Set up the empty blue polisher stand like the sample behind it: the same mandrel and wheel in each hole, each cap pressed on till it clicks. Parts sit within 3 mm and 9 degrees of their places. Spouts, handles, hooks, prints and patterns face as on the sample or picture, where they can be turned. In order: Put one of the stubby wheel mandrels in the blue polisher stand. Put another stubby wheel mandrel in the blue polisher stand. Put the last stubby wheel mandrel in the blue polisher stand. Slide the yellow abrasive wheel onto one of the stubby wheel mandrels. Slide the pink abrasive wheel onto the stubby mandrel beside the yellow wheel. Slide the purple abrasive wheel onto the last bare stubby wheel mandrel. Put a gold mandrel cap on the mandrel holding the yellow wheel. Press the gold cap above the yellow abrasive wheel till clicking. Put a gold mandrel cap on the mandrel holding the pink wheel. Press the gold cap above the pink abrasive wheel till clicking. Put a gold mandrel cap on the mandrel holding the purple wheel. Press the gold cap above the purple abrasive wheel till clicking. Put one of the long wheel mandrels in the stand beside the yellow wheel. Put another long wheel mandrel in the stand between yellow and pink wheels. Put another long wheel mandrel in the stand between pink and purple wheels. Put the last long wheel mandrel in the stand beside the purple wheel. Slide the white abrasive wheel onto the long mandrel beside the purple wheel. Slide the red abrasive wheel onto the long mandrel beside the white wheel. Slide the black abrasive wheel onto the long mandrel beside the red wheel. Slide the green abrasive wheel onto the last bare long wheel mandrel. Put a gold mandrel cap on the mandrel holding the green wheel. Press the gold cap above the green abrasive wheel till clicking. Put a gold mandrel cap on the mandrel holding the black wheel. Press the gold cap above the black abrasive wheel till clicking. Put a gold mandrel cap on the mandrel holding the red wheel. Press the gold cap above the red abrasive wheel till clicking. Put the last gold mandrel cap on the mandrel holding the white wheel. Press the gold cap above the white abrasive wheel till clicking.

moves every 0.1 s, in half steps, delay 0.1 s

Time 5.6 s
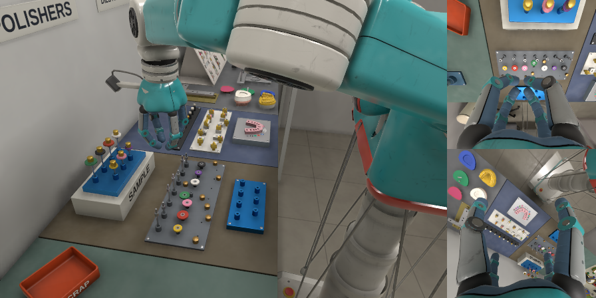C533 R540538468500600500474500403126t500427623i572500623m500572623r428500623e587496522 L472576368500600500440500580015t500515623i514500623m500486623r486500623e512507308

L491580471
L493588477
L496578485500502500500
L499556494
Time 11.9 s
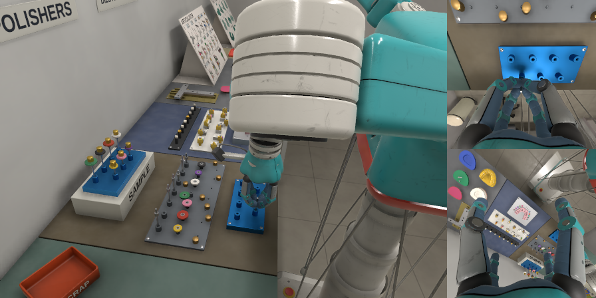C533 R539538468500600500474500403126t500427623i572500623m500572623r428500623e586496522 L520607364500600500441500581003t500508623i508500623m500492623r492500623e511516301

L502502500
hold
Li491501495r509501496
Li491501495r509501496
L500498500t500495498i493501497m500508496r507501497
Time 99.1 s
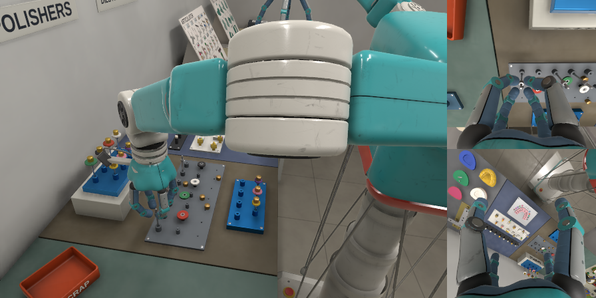C533 R539538468500600500474500403126t500427623i572500623m500572623r428500623e587496522 L469605353500600500441501581015t500515623i514500623m500486623r486500623e510520301

Lm500505500r505500500
Lt500496500i494500500m500505500
Lt500496501i494500500m500505500r505500500
Lt500496501i494500500m500505500r505500500
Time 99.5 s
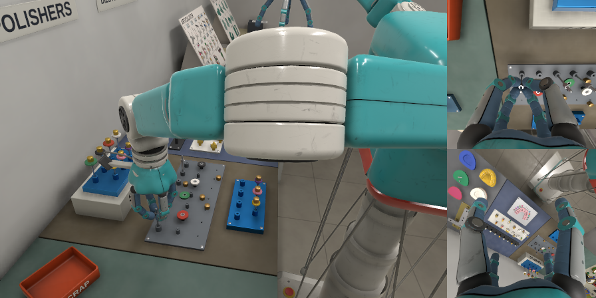C533 R539538468500600500474500403126t500427623i572500623m500572623r428500623e587496522 L469606353500600500441500581008t500511623i510500624m500489623r489500623e510521302

Lt500495500i499500499r501500500
Lt500497498i494500496m500505497r505500497
Lt500494495i489500493m500510493r511500493
L502492498t500493495i487500493m500512492r512500493
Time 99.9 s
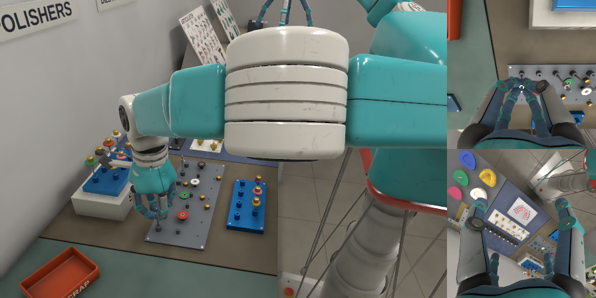C533 R540538468500600500474500403126t500427623i572500623m500572623r428500623e587496522 L469606353500600500441500581004t500509624i509500624m500491625r490500624e510521302

L502484498i488500494m500511494r511500494
L502474500m500510495
L506468501i489500494
L522462505
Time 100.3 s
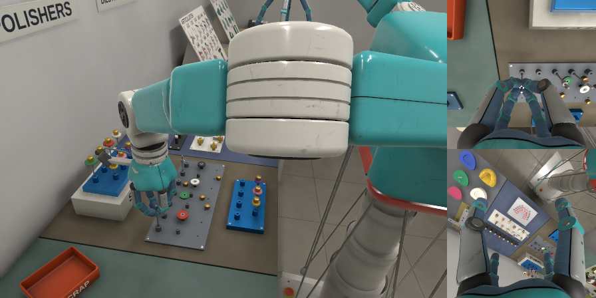C533 R539538468500600500474500403126t500427623i572500623m500572623r428500623e587496522 L469603353500600500441500581003t500508623i508500624m500492623r491500623e511520301

L543460507
L575470513
L601484518
L611494519
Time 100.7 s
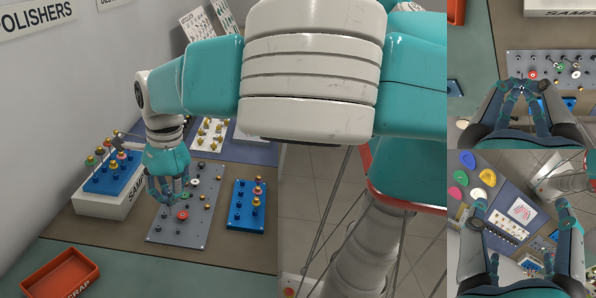C533 R539538468500600500474500403126t500427623i572500623m500572623r428500623e587496522 L475597354500600500441500581003t500508623i508500624m500492623r491500623e514514297

L610498521e511476493
L602502520
L589506517
L559512511
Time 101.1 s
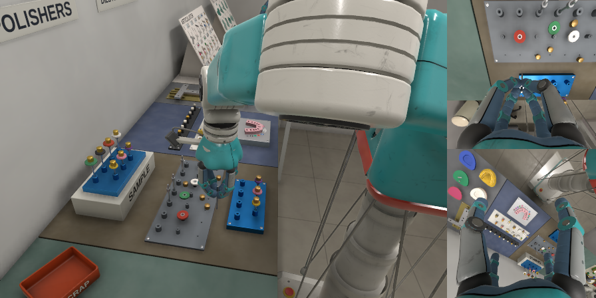C533 R539538468500600500474500403126t500427623i572500623m500572623r428500623e586496522 L498596358499600500441500581003t500508623i508500624m500492623r491500623e516510296

L534514506
L516508502
hold
hold
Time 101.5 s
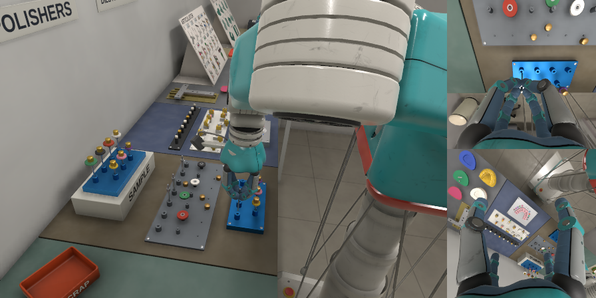C533 R539538468500600500474500403126t500427623i572500623m500572623r428500623e586496522 L510599361500600500441500581003t500508623i508500624m500492623r491500623e515510297

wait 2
L500500500
L500504498
L500506498
L500506498
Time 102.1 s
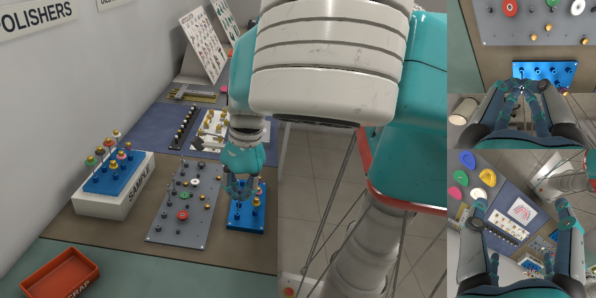C533 R540538468500600500474500403126t500427623i572500623m500572623r428500623e586496522 L510599361500600500441500581003t500508623i508500624m500492623r491500623e515511297

L502508498
L502508500
L502506500
L500506500
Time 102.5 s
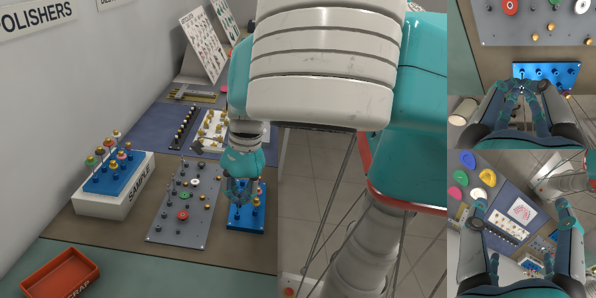C533 R539538468500600500474500403126t500427623i572500623m500572623r428500623e586496522 L510601360500600500441500581003t500508623i508500624m500492623r491500623e514512297

L502506500
L502506500
L502504500
L502502500
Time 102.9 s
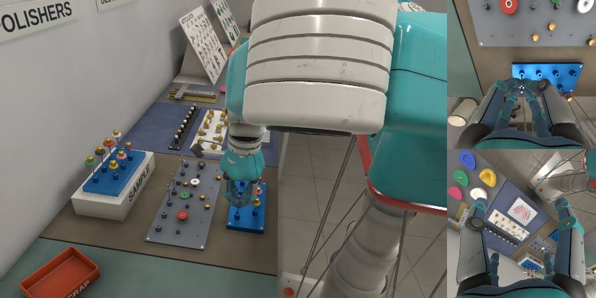C533 R539538468500600500474500403126t500427623i572500623m500572623r428500623e586496522 L510603361500600500441500581003t500508623i508500624m500492623r491500623e514513298

hold
hold
hold
Lt500497498i494500497m500505497r505500497
L502498500t500501500i499500500m500501500r501500500
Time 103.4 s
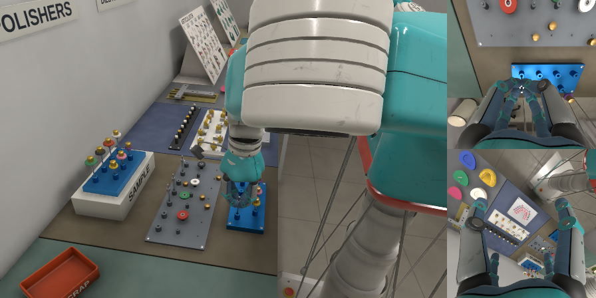C533 R539538468500600500474500403126t500427623i572500623m500572623r428500623e586496522 L510604361500600500441500581003t500508623i508500624m500492623r491500623e514513298

Lt500502500i502500500m500498500r499500500
Lt500503500i503500500m500497500r497500500
Lt500503500i504500500m500496500r496500500
Lt500503500i504500500m500496500r496500500
Li504500500
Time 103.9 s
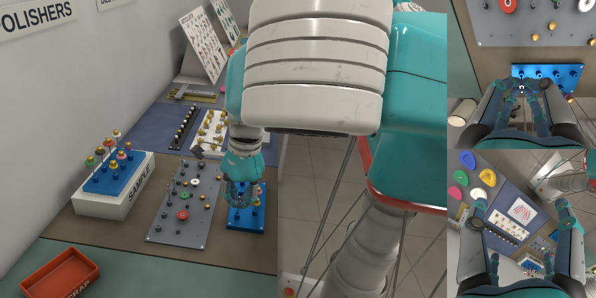C533 R539538468500600500474500403126t500427623i572500623m500572623r428500623e586496522 L510604361500600500441500581009t500512623i510500624m500489623r489500623e514513298

hold
Lt500501500
hold
L500496500
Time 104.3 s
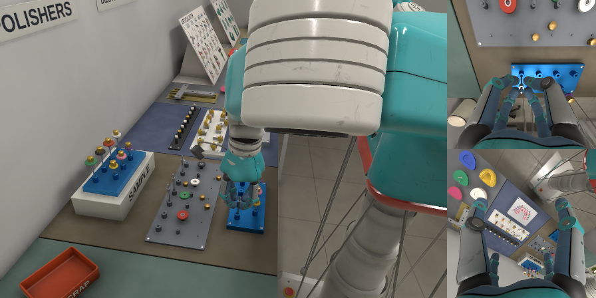C533 R539538468500600500474500403126t500427623i572500623m500572623r428500623e586496522 L510604361500600500441500581014t500514623i514500624m500486623r486500624e513513298

L500492500
L502480500i500500499
L502466498
L490454503e511474495
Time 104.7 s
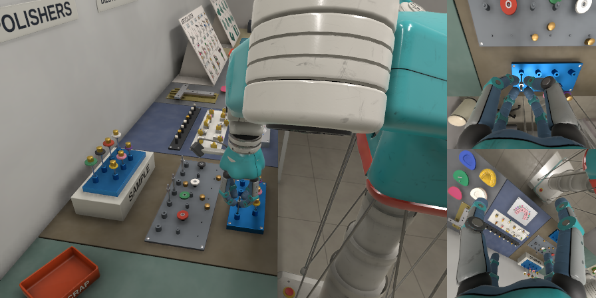C533 R539538468500600500474500403126t500427623i572500623m500572623r428500623e586496522 L510601361500600500441500581015t500514623i514500623m500486624r486500624e514512298

L471446509e508474503
L442456517e498488514
L412474526e489500527
L398490530
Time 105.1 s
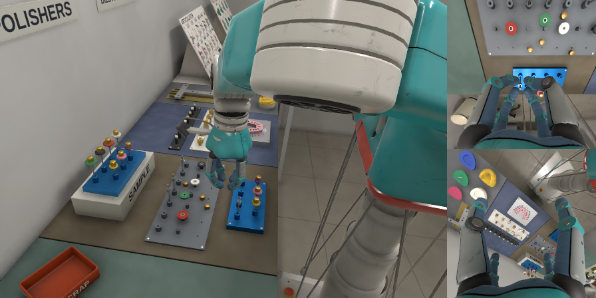C533 R540538468500600500474500403126t500427623i572500623m500572623r428500623e587496522 L500592363500600500441500581015t500514623i514500623m500486624r486500624e515508298

L394496532
L402506529
L415518524
L442526515
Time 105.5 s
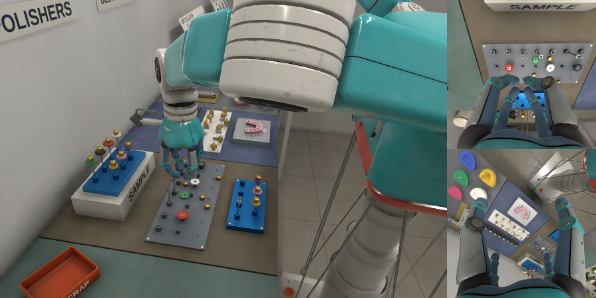C533 R539538468500600500474500403126t500427623i572500623m500572623r428500623e587496522 L478593370501600500441501581015t500514623i514500623m500486624r486500624e510513308

L471528507
L490518501
hold
L500498500
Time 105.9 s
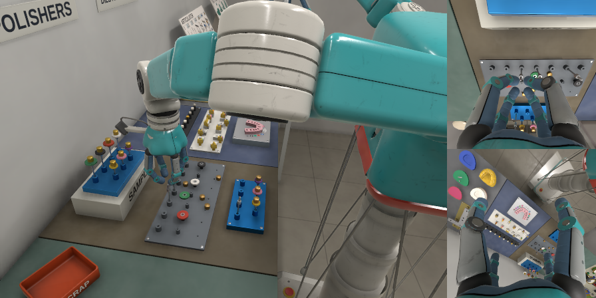C533 R539538468500600500474500403126t500427623i572500623m500572623r428500623e587496522 L472599371500600499441501581015t500514623i514500623m500486624r486500624e508518314

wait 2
L502500498
L502512498
L500524498
L500528500
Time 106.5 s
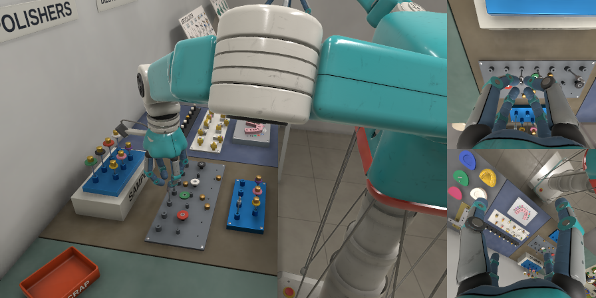C533 R540538468500600500474500403126t500427623i572500623m500572623r428500623e586496522 L472601371500600500441500581015t500514623i514500623m500486624r486500624e507519314

L502526498
L502518498
L502508500t500496500i496500500m500505500r505500500
Lt500495500m500506500r506500500
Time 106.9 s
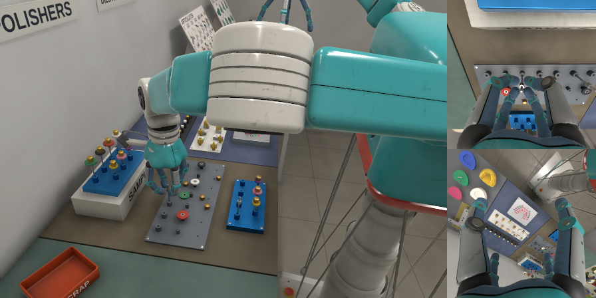C533 R539538468500600500474500403126t500427623i572500623m500572623r428500623e586496522 L472606371500600500441500581015t500514623i514500623m500486624r486500624e507523314

Lt500495500i496500500
Lt500495500i495500500m500506499r507500499
Li495500500r507500499
Lt500500499i495500500m500501499r502500499
Lt500496497i495500497m500507496r506500496
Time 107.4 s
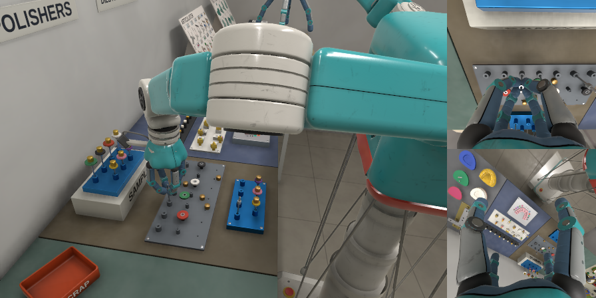C533 R539538468500600500474500403126t500427623i572500623m500572623r428500623e586496522 L472606371500600500441500581005t500509624i510500624m500491624r491500625e507523314

L502496498t500492495i491500494m500512493r511500493
L502490500i491500493r512500493
L502484500t500495498i494500496m500508496r508500496
L502476500
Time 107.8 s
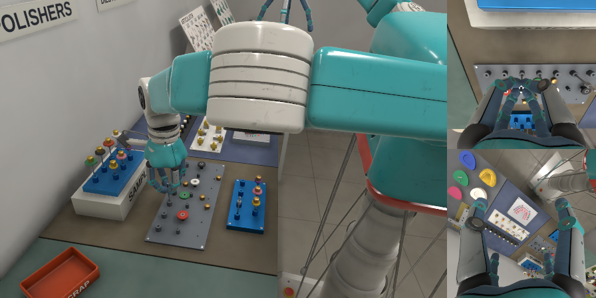C533 R539538468500600500474500403126t500427623i572500623m500572623r428500623e586496522 L472605371500600500441500581003t500508623i509500623m500492623r492500623e507522314

L504468498
L520460498e507470491
L542460499e512460483
L573472497
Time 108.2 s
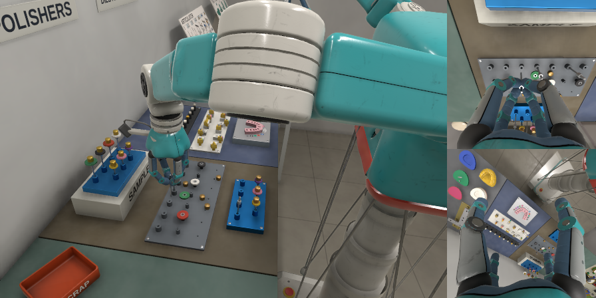C533 R539538468500600500474500403126t500427623i572500623m500572623r428500623e586496522 L474599371500600500441500581003t500509623i509500623m500492623r492500623e508518313

L597486495
L607494495
L607498497
L599502498
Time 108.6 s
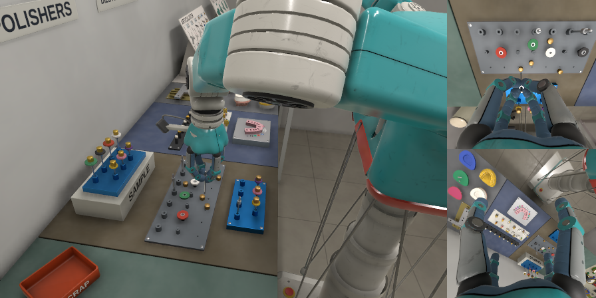C533 R539538468500600500474500403126t500427623i572500623m500572623r428500623e587496522 L495596370500600500441500581003t500509623i509500623m500492623r492500623e511511307

L585506496
L557510497
L532512500
L514508500
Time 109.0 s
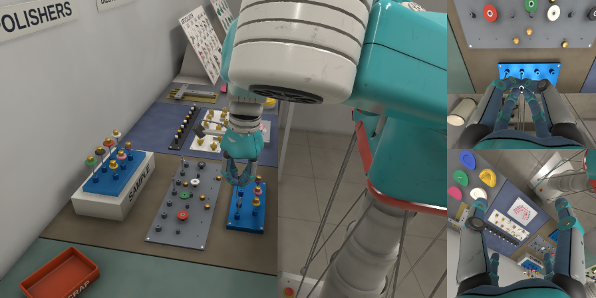C533 R540538468500600500474500403126t500427623i572500623m500572623r428500623e586496522 L510598370499600500441500581003t500509623i509500623m500492623r492500623e512510306

hold
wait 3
L502498500
hold
L502502500
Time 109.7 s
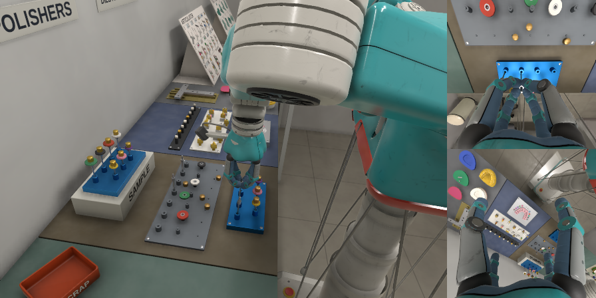C533 R539538468500600500474500403126t500427623i572500623m500572623r428500623e587496522 L511599370500600500441500581003t500509623i509500623m500492623r492500623e512510306

L502506500
L502508500
L502506500
L502506500e499496508
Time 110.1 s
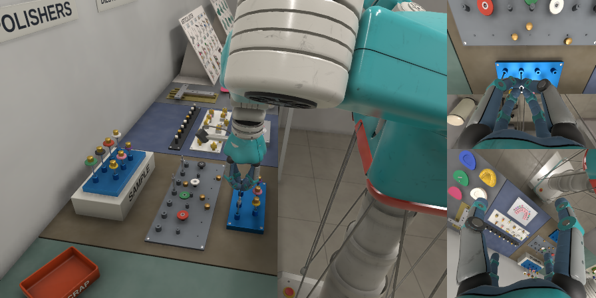C533 R539538468500600500474500403126t500427623i572500623m500572623r428500623e587496522 L511601370500600500441500581003t500509623i509500623m500492623r492500623e511511307

L502506500e499498508
L502506500
L502508498
L500506498
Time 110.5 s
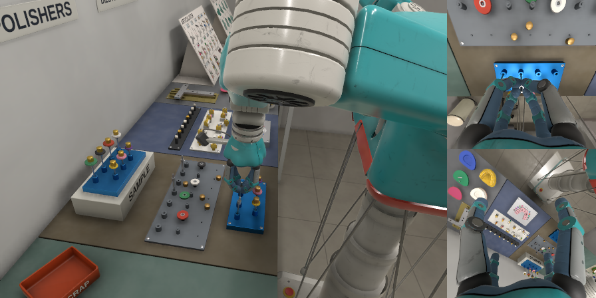C533 R540538468500600500474500403126t500427623i572500623m500572623r428500623e586496522 L511603370500600500441500581003t500509623i509500623m500492623r492500623e511511308

L498506500
hold
hold
L502498498
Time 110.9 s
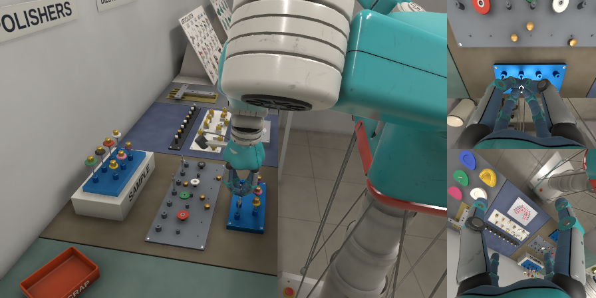C533 R539538468500600500474500403126t500427623i572500623m500572623r428500623e586496522 L511604370500600500441500581003t500509623i509500623m500492623r492500623e510512308

hold
Li496500498m500506498r506500497
Lt500499499i498500499m500502499r502500499
Lt500501500i501500500m500499500r499500500
